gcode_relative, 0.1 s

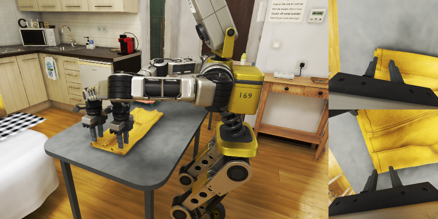R 411 170 45, -1 1 -100, -19 -98 -1, 32. L 548 145 43, 0 0 -100, -19 -98 0, 33. Base. Camera 86 857 545, 19 -89 -41, -98 -22 2

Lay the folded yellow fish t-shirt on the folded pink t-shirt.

T1 G91 G1 X-0.1 Y-0.1 Z-8.2
T2 G91 G1 X-0.1 Y-0.2 Z-7.6
